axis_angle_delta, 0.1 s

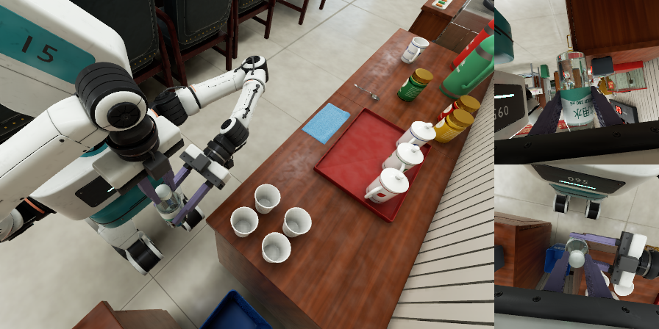R 311 29 1050, 0 0 -100, -5 100 0, 30. L 312 19 949, 4 -95 -31, 100 4 0, 54. Camera 555 -37 1513, -29 44 -85, 75 65 8

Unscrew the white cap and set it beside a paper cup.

right position: 0.0 0.0 -0.1; rotation: 0.01 0.01 1.00 26.5; gripper: 2.4
left position: 0.0 0.0 0.1; rotation: -0.69 -0.68 -0.24 0.1; gripper: 4.9
